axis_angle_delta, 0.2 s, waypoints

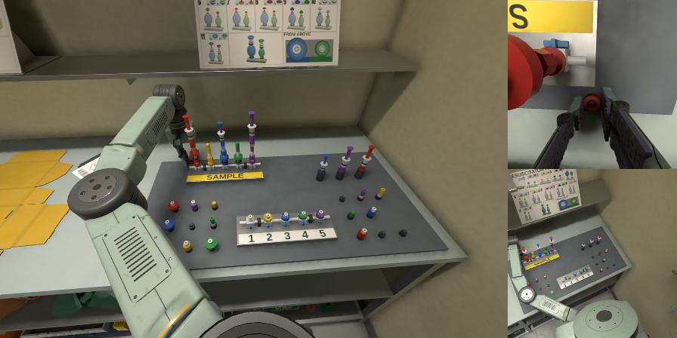R 839 263 32, 4 -4 -100, -13 99 -4, 21. Base. Camera 239 3 535, 74 3 -67, 4 -100 0

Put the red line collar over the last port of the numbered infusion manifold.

position: -0.1 0.5 0.9; rotation: 0.02 0.02 1.00 0.3; gripper: 1.7
base: 0.0 0.0 0.0
